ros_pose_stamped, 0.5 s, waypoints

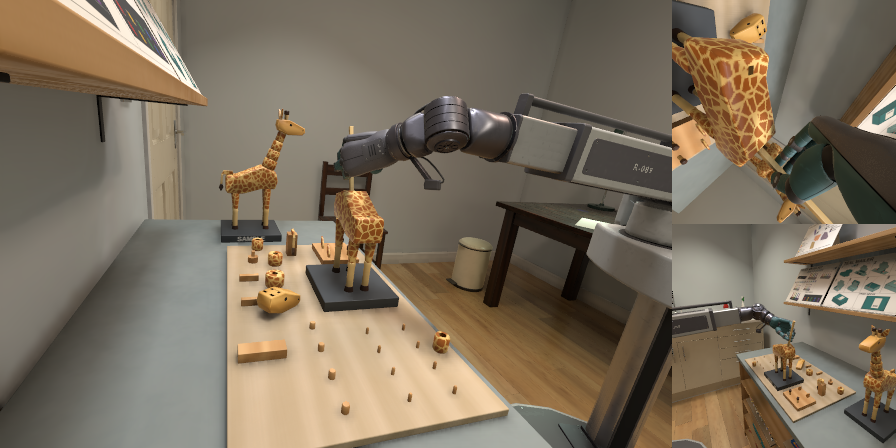R 739 26 256, 22 -90 -36, 92 32 -22, 5, tips 14 36 123, 21 57 121, 4 55 122, -12 51 119, -28 52 107. Camera 732 745 354, 4 -96 -28, -99 -7 10
pose: {position: {x: 0.7394, y: 0.0257, z: 0.2556}, orientation: {x: 0.429, y: 0.706, z: -0.398, w: 0.400}}
gripper: {position: 0.0045}
thumb: {thumb_x: 0.0145, thumb_y: 0.0365, thumb_z: 0.1229}
index: {index_x: 0.0208, index_y: 0.0570, index_z: 0.1214}
middle: {middle_x: 0.0036, middle_y: 0.0550, middle_z: 0.1225}
ring: {ring_x: -0.0125, ring_y: 0.0510, ring_z: 0.1194}
little: {little_x: -0.0280, little_y: 0.0523, little_z: 0.1065}

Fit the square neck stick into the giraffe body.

pose: {position: {x: 0.7393, y: 0.0277, z: 0.2456}, orientation: {x: 0.429, y: 0.706, z: -0.398, w: 0.400}}
gripper: {position: 0.0000}
thumb: {thumb_x: 0.0160, thumb_y: 0.0451, thumb_z: 0.1202}
index: {index_x: 0.0209, index_y: 0.0520, index_z: 0.1200}
middle: {middle_x: 0.0038, middle_y: 0.0542, middle_z: 0.1226}
ring: {ring_x: -0.0121, ring_y: 0.0495, ring_z: 0.1184}
little: {little_x: -0.0280, little_y: 0.0531, little_z: 0.1066}
